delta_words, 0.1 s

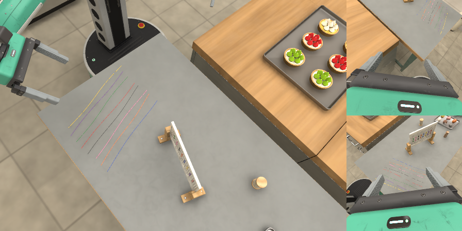R -242 556 321, 74 67 -5, 1 -8 -100, 110. L 134 693 756, -17 65 -74, -98 -4 19, 110. Camera 828, 6 92 39, 100 -7 0

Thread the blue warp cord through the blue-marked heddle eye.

R right 26 down 21 near 3 tipaway 2 ccw 7 L right 0 tipaway 0
